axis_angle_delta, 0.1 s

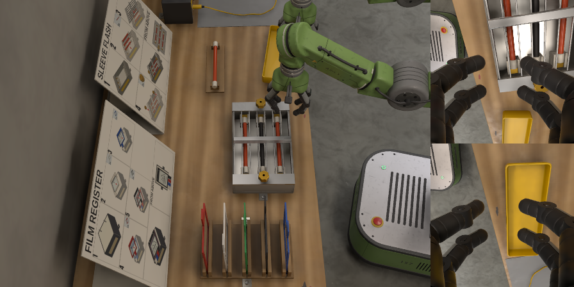R 552 -23 155, 1 1 -100, 100 8 1, 35, tips 18 -26 146, 18 25 146, -18 25 146, -18 -25 146. L 532 224 158, 1 1 -100, 100 8 1, 36, tips 18 26 147, 18 -26 146, -18 -26 146, -18 26 146. Base. Camera 440 1122 1349, 18 -51 -84, -96 -26 -4

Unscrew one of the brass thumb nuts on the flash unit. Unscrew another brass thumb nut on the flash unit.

right position: 0.5 0.8 -0.4; rotation: -0.84 0.54 0.04 0.9; gripper: 3.5; thumb: 0.0 0.0 0.0; index: 0.0 0.0 0.0; middle: 0.0 0.0 0.0; ring: 0.0 0.0 0.0
left position: 0.6 0.8 -0.5; rotation: -0.83 0.56 0.01 0.7; gripper: 3.6; thumb: 0.0 0.1 0.0; index: 0.0 0.0 0.0; middle: 0.0 0.0 0.0; ring: 0.0 0.0 0.0
base: 3.1 3.3 4.0
